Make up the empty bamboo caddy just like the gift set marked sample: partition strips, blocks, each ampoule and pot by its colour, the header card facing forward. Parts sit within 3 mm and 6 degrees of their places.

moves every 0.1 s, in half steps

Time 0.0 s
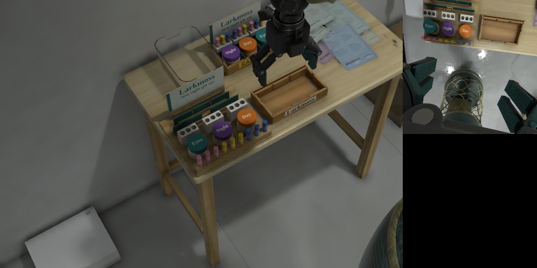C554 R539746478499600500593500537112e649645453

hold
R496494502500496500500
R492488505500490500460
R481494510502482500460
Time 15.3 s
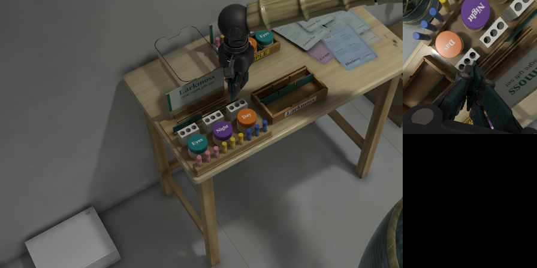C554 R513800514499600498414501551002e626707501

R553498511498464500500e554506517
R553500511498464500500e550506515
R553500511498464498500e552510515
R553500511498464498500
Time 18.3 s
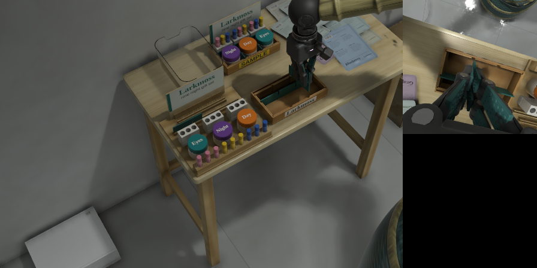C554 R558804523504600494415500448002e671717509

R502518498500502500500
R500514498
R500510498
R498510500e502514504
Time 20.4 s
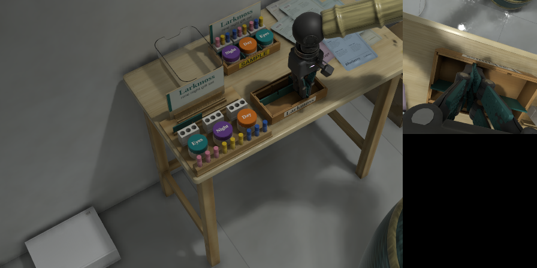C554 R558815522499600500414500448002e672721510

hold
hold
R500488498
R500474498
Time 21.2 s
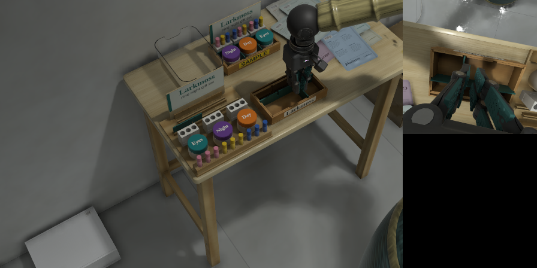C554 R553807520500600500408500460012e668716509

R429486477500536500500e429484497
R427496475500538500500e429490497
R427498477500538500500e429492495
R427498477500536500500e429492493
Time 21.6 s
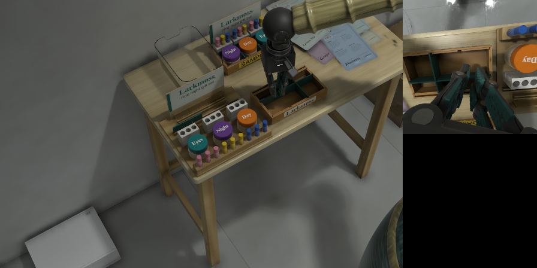C554 R538805516500600500401500488012e652714508

R427498477502536502500e429488489
R427498475502536502500e428490487
R427498475500536500500e428496487
R427498477500536500500e428498485
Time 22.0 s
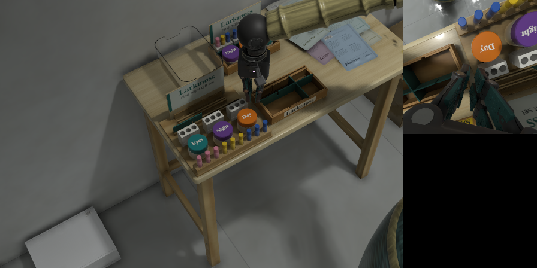C554 R523805511500600500401500512012e636712506

R427500477500538500500e432498483
R429498475500538502500e430496479
R427498475500536502500e429496477
R427498477502536500500e429498475
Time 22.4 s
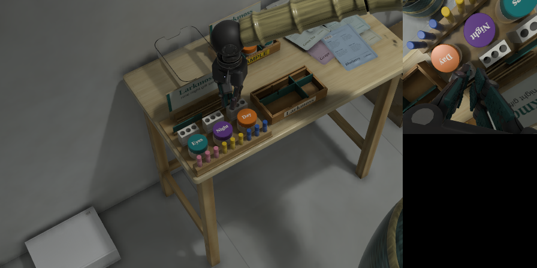C554 R506805506500600500409500542012e620711501

R427500477502536500500e429500473
R429500475500536502500e433502473
R429498477500536502500e433504471
R427498477500536500500e430506467
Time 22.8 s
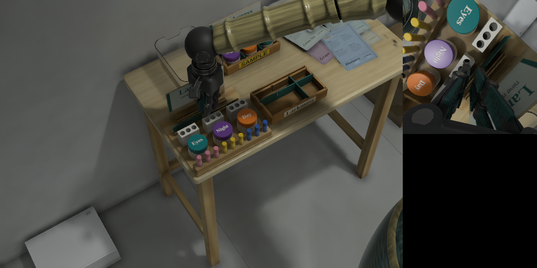C554 R490804501500600500425500566012e604712495

R427500477502536500500e432510467
R431504477502536502500
R446508481500530502500
R465516487500520500500
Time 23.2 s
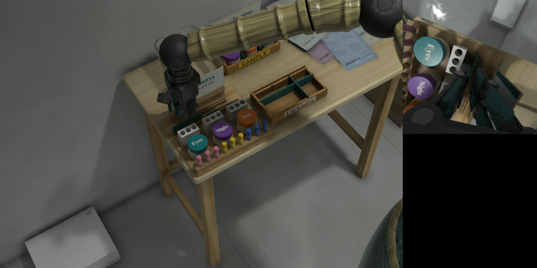C554 R476805496500600500442500582012e590715488

R483516494500510500500
R496508498500504502500
R500500500
hold
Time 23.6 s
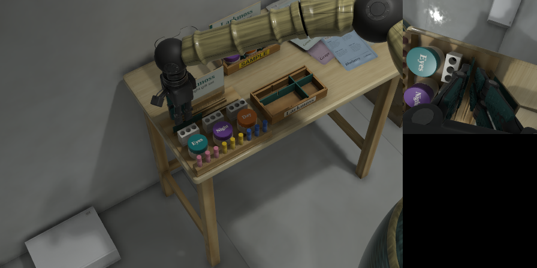C554 R473807495500600500448500586012e588716487

hold
R500510500
R502520500502500500500
R502530500
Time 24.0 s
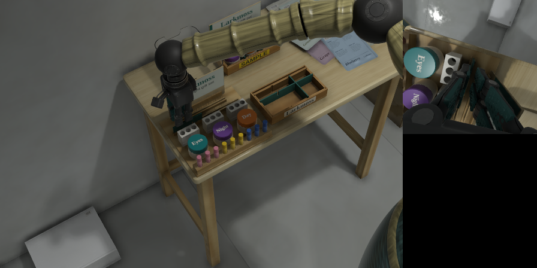C554 R473809495500600501448499585012e588716487

R500530498
R500524498
R500516500
R500508500
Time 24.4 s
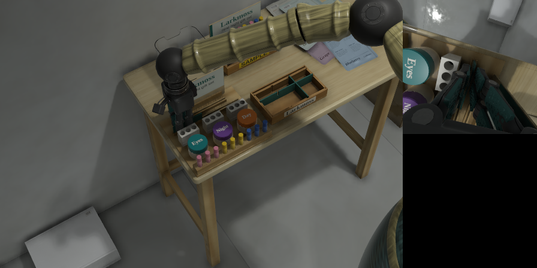C554 R473815495500600501448499585012e587719487

hold
R500500500500500500488
hold
hold
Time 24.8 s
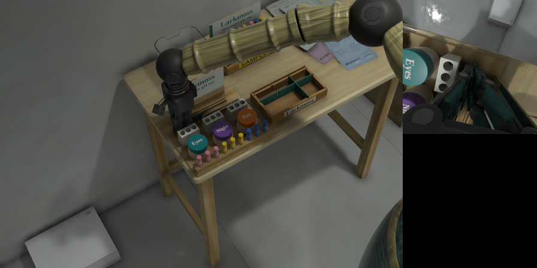C554 R473815495500600501448499585003e587719487

hold
R500496500e507506505
R500486500e504500504
R502472500500498500500
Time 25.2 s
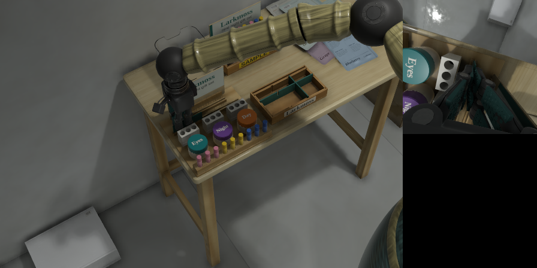C554 R473814495500600501448499585002e587719487

R506456501500486500500
R512446503498474500500
R529448509498468500500
R543456512498464500500e551482525
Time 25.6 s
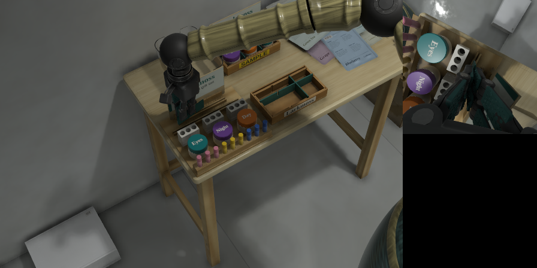C554 R478803497499600500432499574002e592713489

R554468515498462500500e559488530
R562480518496464500500e562492532
R564490518496464498500e563494530
R564496520498464498500e561502530
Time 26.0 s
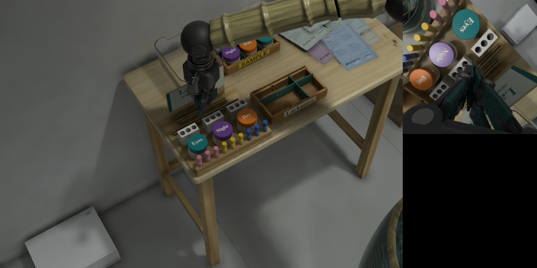C554 R491799500499600498414500552002e606711495

R564498520498464500500
R564498518498464500500
R566498517498462498500
R566500517498464498500e563508524
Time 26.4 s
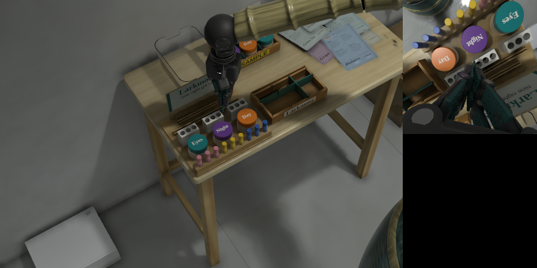C554 R504799504500600497404500529002e620711501

R564500518498464500500e565512524
R566498519498464500500e564506520
R564496520498464498500e564508518
R564498518498464498500
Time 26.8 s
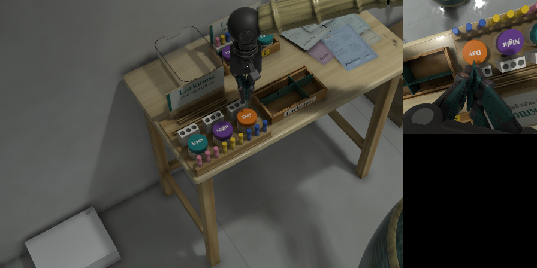C554 R520798508501600496400501499002e634713506

R564500518498464498500
R564498518498464500500
R564500518498464500500e563512512
R564504518498464500500e563518512
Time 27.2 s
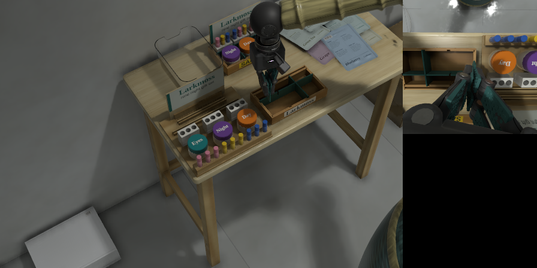C554 R534798512501600495404500471002e648714508

R564510518496464498500e559520510
R558516516498466498500
R539520510498474500500
R519522504498482500500
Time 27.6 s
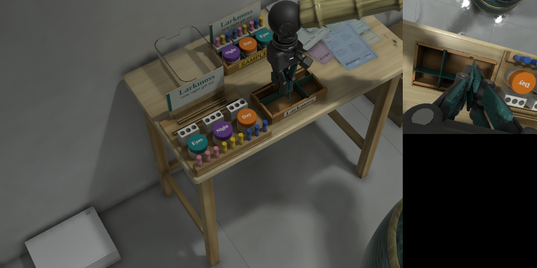C554 R544802515503600494412499452002e659718510

R506516501
R500508500
R500500500502500500500
hold
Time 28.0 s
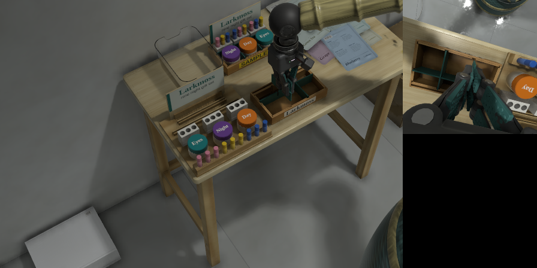C554 R545804515503600494414500449002e660719510

hold
hold
R498508498
R498514496
R500516496
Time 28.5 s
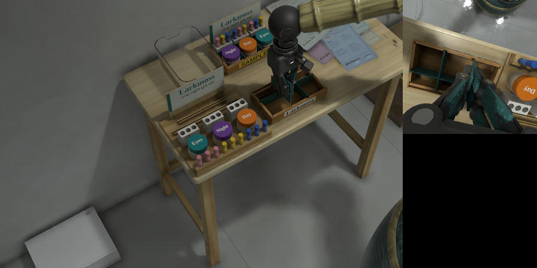C554 R545805515503600494414500449002e659719510

R500512498
R500510500498500500500
R500510500
R500508500
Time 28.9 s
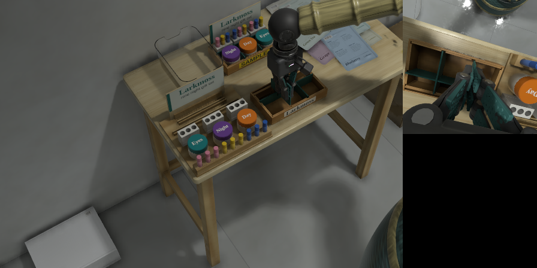C554 R545808515503600493414499449002e659721511

R498506500
R498506500502500500500e500508502
R500510498502498502500
R500512496507498505500
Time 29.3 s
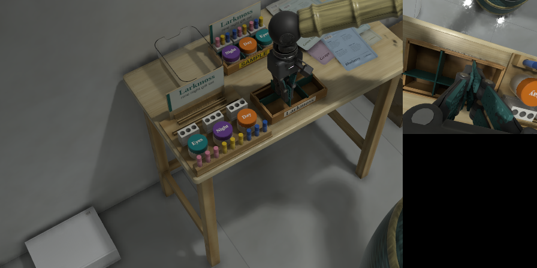C554 R545810515502600495414500448002e659722511

R501508494511500507500
R499508494509500505500
R500514496
R500520500
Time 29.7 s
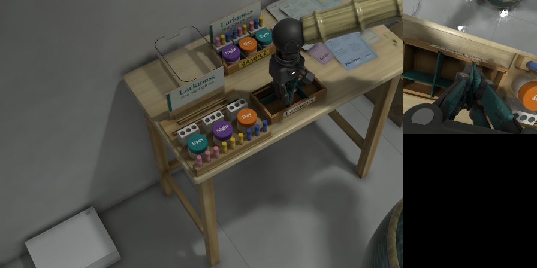C554 R545813514499600500414500448002e660721511

R500520500
R498514500
R498508500
R500504500
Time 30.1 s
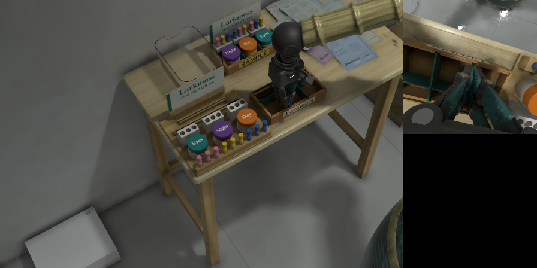C554 R545816514499600500414499448002e660723511

hold
hold
R500500500500500498510
R500500498500500498506
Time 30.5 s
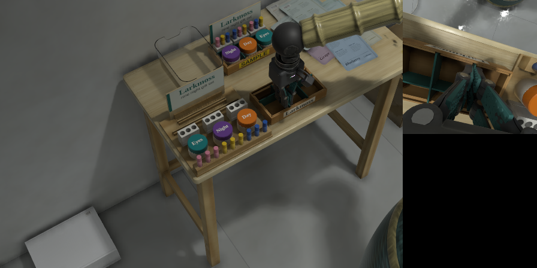C554 R545816514500600500414500448007e660722511

hold
R500500500
R500490500e506504501
R500474500
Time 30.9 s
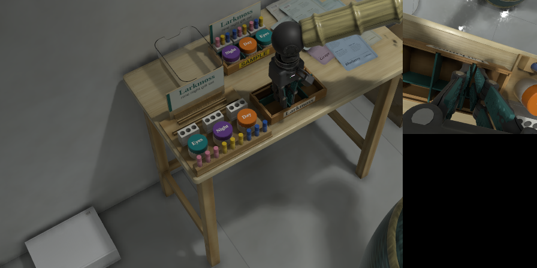C554 R545815514500600500414500448012e660723511

R487462495500500500540
R467456489500500500540
R442462480500500500540e449486495
R417472472500500500537e423492494
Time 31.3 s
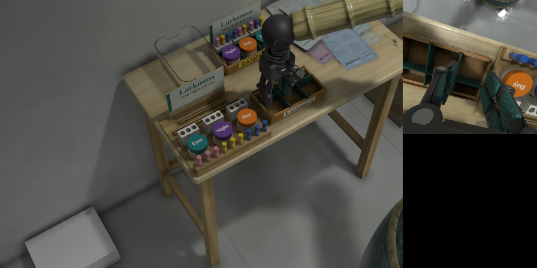C554 R536806511500600500414500448057e654719510

R400482466e404496489
R394490462e398500486
R396492462e398502482
R396492464e399506480
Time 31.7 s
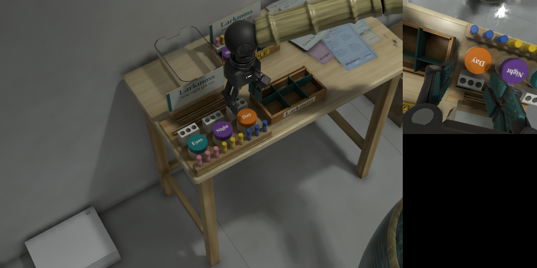C554 R516803504500600500414500448065e633719507

R400494466e405508477
R410498469e415508476
R433504477
R460514486
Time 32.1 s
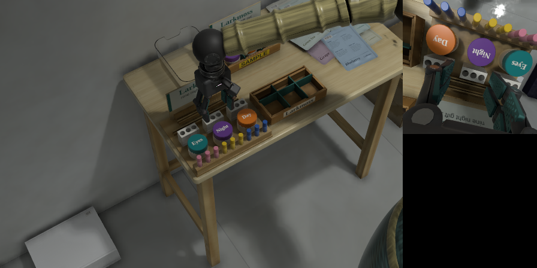C554 R496803497500600500414500448065e614720502

R483516494
hold
R500500500
hold
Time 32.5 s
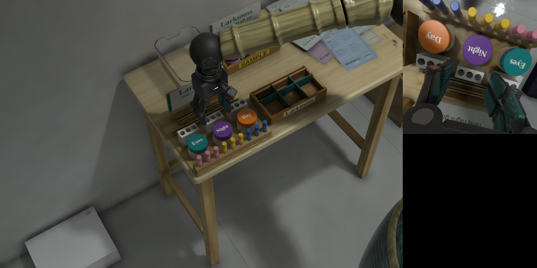C554 R495805497500600500414500448065e612721502

hold
R500516502
R500532502
R500536500e496522504
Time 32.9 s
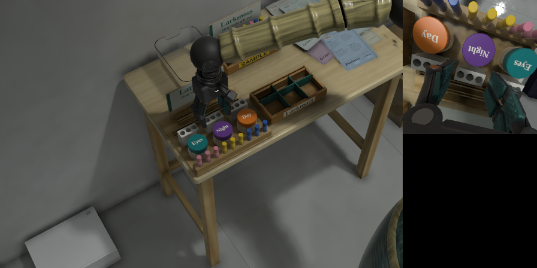C554 R495810497500600500414500448065e611723502

R500528500
R500514500
hold
hold
